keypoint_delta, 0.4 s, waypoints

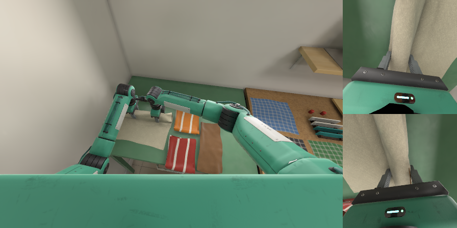R -81 695 461, 0 100 4, 19 -4 98, 52. L -230 694 487, 2 100 4, -18 4 -98, 50. Base. Head 0 55. Camera 1505, 0 82 57, 100 0 0

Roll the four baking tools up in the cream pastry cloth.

R506500531501501505499500497 L506502531500499505498500496 B500500500
